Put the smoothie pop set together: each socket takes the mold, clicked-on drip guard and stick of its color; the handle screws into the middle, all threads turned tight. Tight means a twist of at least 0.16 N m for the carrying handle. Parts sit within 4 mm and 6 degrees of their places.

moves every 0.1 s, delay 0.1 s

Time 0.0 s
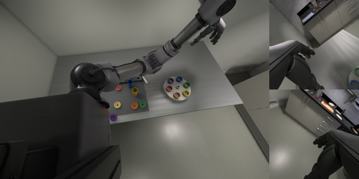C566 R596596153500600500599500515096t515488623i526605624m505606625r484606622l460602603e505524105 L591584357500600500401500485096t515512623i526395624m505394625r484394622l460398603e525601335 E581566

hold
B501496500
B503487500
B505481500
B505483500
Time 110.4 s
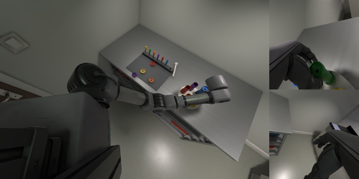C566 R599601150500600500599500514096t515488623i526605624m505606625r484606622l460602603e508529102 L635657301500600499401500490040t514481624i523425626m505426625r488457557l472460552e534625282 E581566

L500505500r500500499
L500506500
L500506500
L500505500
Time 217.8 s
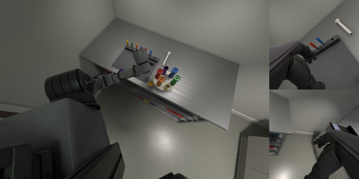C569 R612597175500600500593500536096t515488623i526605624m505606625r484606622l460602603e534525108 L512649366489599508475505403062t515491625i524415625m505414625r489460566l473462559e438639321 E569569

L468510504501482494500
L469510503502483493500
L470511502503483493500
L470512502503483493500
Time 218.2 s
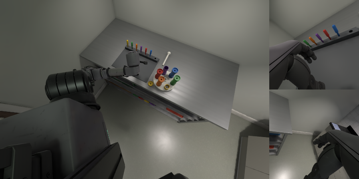C569 R612597174500600500593500536096t515488623i526605624m505606625r484606622l460602603e534525108 L499653367497600509502509400062t515491625i524415625m505414625r489460566l473462559e419626328 E569569

L470513500504483492500
L470514500505484492500
L472516498505484492500
L472516498505484491500
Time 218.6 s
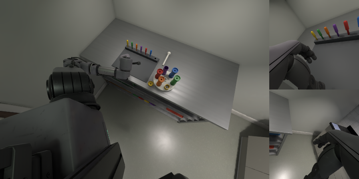C569 R612597174500600500593500536096t515488623i526605624m505606625r484606622l460602603e534525108 L486659368506599516527514405062t515491625i524415625m505414625r489460566l473462559e407614331 E569569

L473518496505485491500
L473519495505485491500
L477522492505486491500
L480522493506488492500
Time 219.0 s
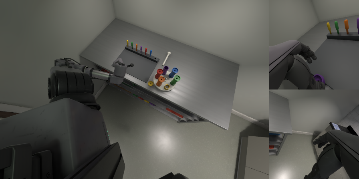C569 R612597174500600500593500536096t515488623i526605624m505606625r484606622l460602603e534525108 L475667366515595526550515415062t515491625i524415625m505414625r489460566l473462559e399616321 E569569

L487521493504491494500
L493516495503495497500
L497509498502498498500
hold
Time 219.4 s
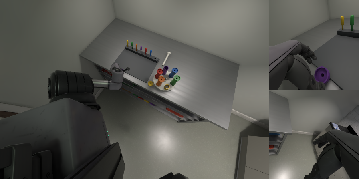C569 R612597175500600500593500536096t515488623i526605624m505606625r484606622l460602603e534525108 L470675364519592533561516422062t515491625i524415625m505414625r489460566l473462559e398623309 E569569

hold
hold
L501505501
L502510503
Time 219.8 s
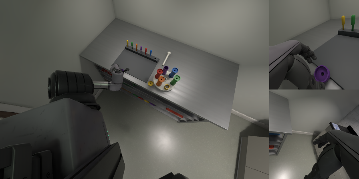C569 R612597175500600500593500536096t515488623i526605624m505606625r484606622l460602603e534525108 L470675364519592533561516422062t515491625i524415625m505414625r489460566l473462559e398624308 E569569

L504513504500499500500
L504514505t500498500i500502500m500502500
L503512505t500495500i499505500m500505500
L501509504i499505500
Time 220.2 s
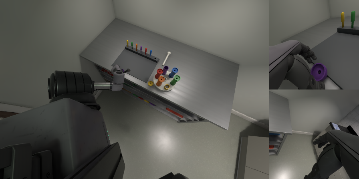C569 R612597174500600500593500536096t515488623i526605624m505606625r484606622l460602603e534525108 L472681366519592534562515423060t515491625i524416625m505415625r489460566l473462559e401629305 E569569

L501504502t500496500i500505500m500505500
L500502500t500496500i500505500m500505500
Lt500496500i500505500m500505500
L500500500t500496500i500505500m500505500
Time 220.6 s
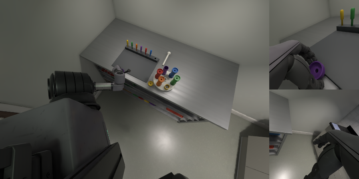C569 R612597174500600500593500536096t515488623i526605624m505606625r484606622l460602603e534525108 L472683366519592534562516423049t515486625i523421625m505421625r489460566l473462559e402629305 E569569

Lt500496500i500505500m500505500
Lt500500499i500505500m500505500
Lt500497499i500501500m500501500
Lt501492499i500501500m500501500r500500498l500500499
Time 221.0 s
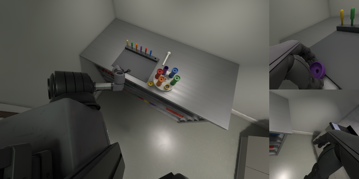C569 R612597175500600500593500536096t515488623i526605624m505606625r484606622l460602603e534525108 L472683366519592534562516423043t515485624i523427625m505427625r489460566l473462559e402629304 E569569

Lt501486498i500503499m500502499r500500497l500500497
Lm500504498
L500499500i500507499m500506498r500500497
L504493500499501500500t500491499i500506499r500500497l500500498
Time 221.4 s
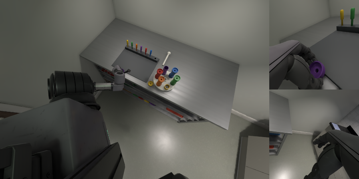C569 R612597175500600500593500536096t515488623i526605624m505606625r484606622l460602603e534525108 L472683366519592534562516423041t515481624i523425625m505425625r489460563l473462557e402629305 E569569

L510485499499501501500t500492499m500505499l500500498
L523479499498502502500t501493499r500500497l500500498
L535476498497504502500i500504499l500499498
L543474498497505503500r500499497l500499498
